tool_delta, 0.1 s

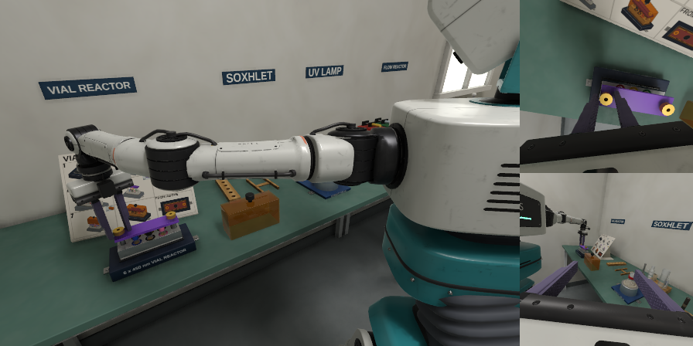R 560 246 752, -99 7 8, 8 -2 100, 128. L -408 393 536, 1 100 0, 66 -1 75, 35. Base. Camera 1331, -2 41 91, 100 5 0

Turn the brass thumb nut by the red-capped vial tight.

R500500500500500500500 L500500500500500481492 B500500500
